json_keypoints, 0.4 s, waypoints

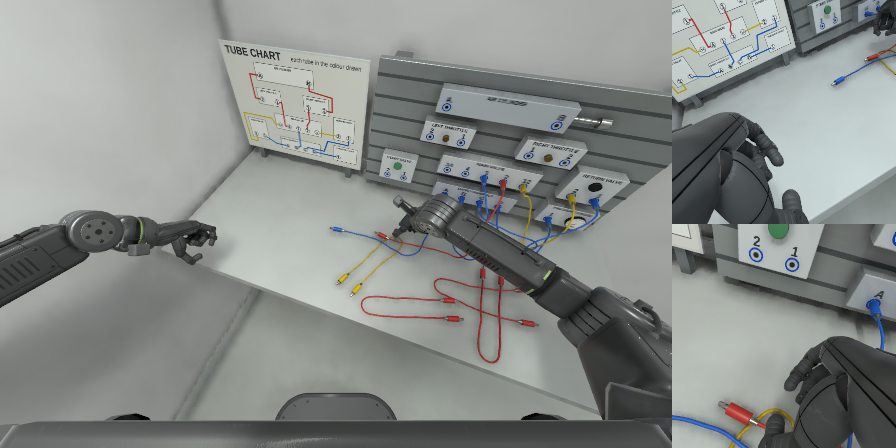R 555 -169 50, 6 45 -89, 83 -52 -21, 15, tips 14 20 91, 14 58 92, 5 37 63, -9 34 56, -18 34 49. L 436 291 121, -15 -34 -93, -92 40 0, 14, tips 14 -21 90, 14 -59 91, 5 -37 62, -8 -34 56, -18 -33 51. Base. Head 0 52. Camera 129 1 613, 62 0 -78, 0 -100 0
{"right": {"points": [548.5, -223.0, 157.0, 540.9, -160.5, 53.4, 569.6, -178.3, 46.3], "thumb": [14.3, 20.2, 90.6], "index": [14.1, 58.1, 91.6], "middle": [4.9, 36.6, 62.6], "ring": [-8.6, 33.8, 55.5], "little": [-18.3, 33.8, 48.9]}, "left": {"points": [454.2, 332.1, 232.2, 420.4, 297.9, 121.0, 451.8, 284.1, 120.9], "thumb": [13.8, -20.8, 90.2], "index": [14.2, -58.7, 91.2], "middle": [5.4, -36.7, 62.2], "ring": [-8.3, -33.8, 55.6], "little": [-18.1, -32.9, 50.7]}, "base": [0.0, 0.0, 0.000], "head": [-0.001, 0.900]}

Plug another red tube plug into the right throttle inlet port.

{"right": {"points": [550.4, -213.9, 148.6, 544.4, -151.9, 44.8, 570.9, -168.8, 38.1], "thumb": [14.3, 22.2, 90.6], "index": [14.1, 55.1, 91.6], "middle": [4.7, 37.1, 62.3], "ring": [-8.7, 33.8, 54.9], "little": [-17.3, 32.8, 49.9]}, "left": {"points": [454.1, 331.8, 232.5, 420.2, 297.7, 121.2, 451.7, 283.9, 121.2], "thumb": [13.8, -20.7, 90.1], "middle": [5.4, -36.6, 61.9], "ring": [-8.3, -33.7, 55.7], "little": [-17.9, -32.9, 50.5]}, "base": [0.1, -0.1, 0.000], "head": [-0.002, 0.897]}
